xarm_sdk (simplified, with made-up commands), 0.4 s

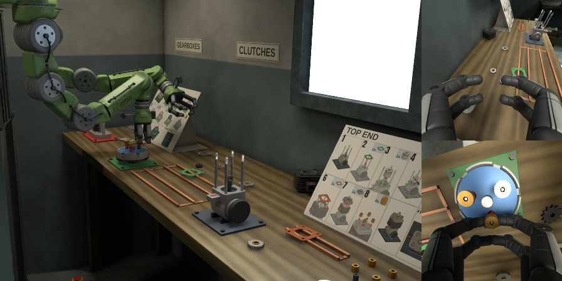R 438 42 79, 0 0 -100, -8 100 0, 14, tips 17 -15 130, 18 15 130, -18 5 129, -18 -5 129. L 633 62 200, 45 -71 -54, -84 -54 0, 28, tips 18 22 130, 18 -22 130, -18 -22 131, -18 22 130. Base. Camera 270 -1861 548, 23 95 -23, 97 -23 1
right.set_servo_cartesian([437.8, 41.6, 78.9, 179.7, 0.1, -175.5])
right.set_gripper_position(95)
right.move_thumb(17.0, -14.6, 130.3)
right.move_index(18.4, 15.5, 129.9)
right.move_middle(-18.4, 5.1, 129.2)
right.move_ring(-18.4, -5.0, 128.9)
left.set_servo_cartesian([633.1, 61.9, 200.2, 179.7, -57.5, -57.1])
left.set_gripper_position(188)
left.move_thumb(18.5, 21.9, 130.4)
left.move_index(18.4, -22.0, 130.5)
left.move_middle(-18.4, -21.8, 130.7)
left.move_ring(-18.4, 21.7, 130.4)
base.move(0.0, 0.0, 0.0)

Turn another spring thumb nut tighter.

right.set_servo_cartesian([439.2, 37.6, 79.2, 179.8, 0.0, -189.5])
right.set_gripper_position(0)
right.move_thumb(18.2, 5.2, 116.5)
right.move_index(18.4, -14.3, 107.5)
right.move_middle(-18.4, -21.8, 105.6)
right.move_ring(-18.4, 21.7, 106.3)
left.set_servo_cartesian([633.5, 62.5, 200.3, 179.7, -57.5, -57.0])
left.set_gripper_position(187)
left.move_thumb(18.5, 22.5, 130.4)
left.move_index(18.4, -22.2, 130.4)
left.move_middle(-18.4, -21.6, 131.0)
left.move_ring(-18.4, 21.3, 130.0)
base.move(0.2, 0.0, 0.0)
